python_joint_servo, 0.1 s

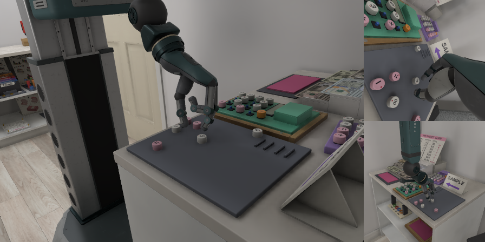R joints 2 54 124 -39 -28, 530 -18 827, 11 -29 -95, 94 34 1, 15, tips 14 26 124, 15 68 125, 6 44 74. Torso joints 731. Camera 880 -347 1041, -70 59 -40, 67 74 -7
arm.servo_j([0.034, 0.949, 2.163, -0.684, -0.491])
arm.gripper.move(0.015)
arm.move_thumb(0.014, 0.026, 0.124)
arm.move_index(0.015, 0.068, 0.125)
arm.move_middle(0.006, 0.044, 0.074)
torso.move(0.731)

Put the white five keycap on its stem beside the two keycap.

arm.servo_j([0.033, 0.956, 2.151, -0.680, -0.494])
arm.move_thumb(0.015, 0.026, 0.124)
arm.move_index(0.015, 0.067, 0.125)
